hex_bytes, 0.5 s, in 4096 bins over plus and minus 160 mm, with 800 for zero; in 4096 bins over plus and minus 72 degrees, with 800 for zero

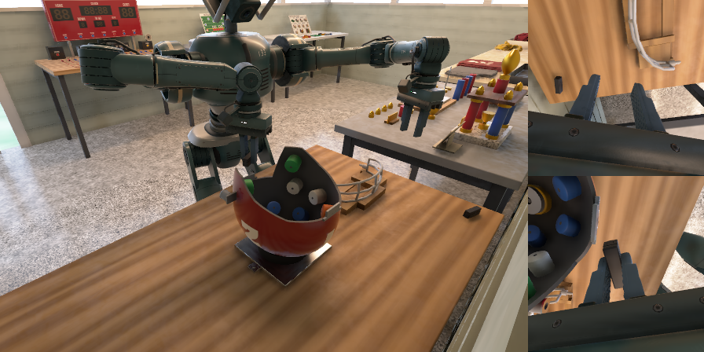R -39 368 714, 0 100 -2, -92 1 39, 15. L 416 320 795, 0 100 -1, -36 1 93, 40. Base. Camera 556, 0 51 86, 100 0 0

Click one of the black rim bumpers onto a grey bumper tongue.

A0C71E8277E97F4A5FFFF800800800800800800A29800800800
